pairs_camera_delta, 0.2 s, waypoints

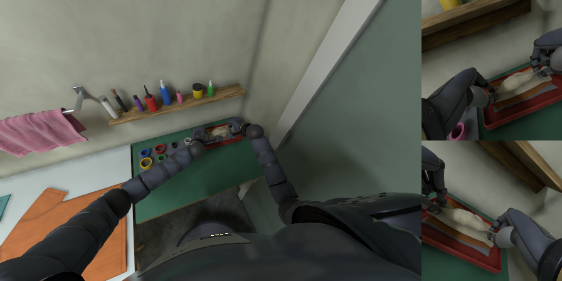R 109 -58 789, -16 34 93, -28 -92 29, 0, tips 15 46 123, 16 59 124, 7 45 62, -10 43 56, -22 42 51. L -22 -22 765, 27 21 94, 28 92 -29, 0, tips 17 -39 125, 18 -53 126, 6 -45 63, -10 -43 56, -22 -42 51. Base. Camera 652, 0 -59 -81

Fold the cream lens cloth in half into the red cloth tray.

R: position x=+1 y=+2 z=-1 rotation rx=+1.5 ry=-0.4 rz=+0.3 thumb thumb_x=+3 thumb_y=+18 thumb_z=-9 index index_x=+3 index_y=-17 index_z=-7 middle middle_x=+0 middle_y=+0 middle_z=+0 ring ring_x=+0 ring_y=+0 ring_z=+0 little little_x=+0 little_y=+0 little_z=+0 | L: position x=+1 y=+3 z=-1 rotation rx=+1.5 ry=-0.4 rz=+0.3 grip=+1 thumb thumb_x=+0 thumb_y=-13 thumb_z=-4 index index_x=+1 index_y=+15 index_z=-5 middle middle_x=+0 middle_y=+0 middle_z=+0 ring ring_x=+0 ring_y=+0 ring_z=+0 little little_x=+1 little_y=+0 little_z=+0 | base forward=+0 left=+0 turn_left=+0.0
